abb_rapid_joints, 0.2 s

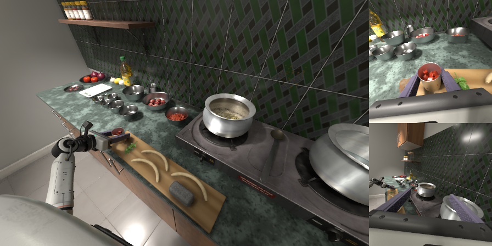R joints -22 29 75 133 -55 82 -35, 307 -341 365, 74 67 -7, 67 -74 0, 128. L joints -2 16 47 98 -124 65 -49, 483 540 45, 87 -3 -50, -3 -100 0, 60. Torso joints 399. Base. Head 23 40. Camera 148 33 548, 70 30 -64, 39 -92 0
T_ROB_R: MoveAbsJ [-21.9,29.3,75.3,133.1,-55.2,81.7,-34.7], vmax, fine, tool0;
T_ROB_R: g_MoveTo 128.0;
T_ROB_L: MoveAbsJ [-2.2,16.1,47.2,97.9,-123.7,64.9,-48.9], vmax, fine, tool0;
T_ROB_L: g_MoveTo 60.0;
Set_torso [399.1];
Set_base [0.0,0.0,0.0];
Set_head [23.1,40.1];

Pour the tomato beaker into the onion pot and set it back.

T_ROB_L: g_MoveTo 53.8;
Set_base [-0.2,0.0,0.0];
